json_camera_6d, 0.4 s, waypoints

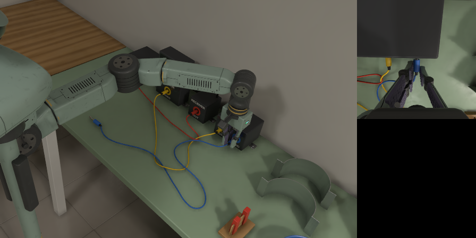R 176 74 1266, -6 71 70, 73 51 -46, 13. Base. Camera 915, 12 -75 -65
{"arm": {"position": [0.176, 0.074, 1.266], "rotation": [0.686, -0.479, 0.548, 0.725, 0.512, -0.460], "gripper": 0.013}, "base": [0.000, 0.000, 0.000]}

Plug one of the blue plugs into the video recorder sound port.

{"arm": {"position": [0.188, 0.068, 1.276], "rotation": [0.687, -0.497, 0.531, 0.726, 0.511, -0.460], "gripper": 0.000}, "base": [0.000, 0.000, 0.000]}
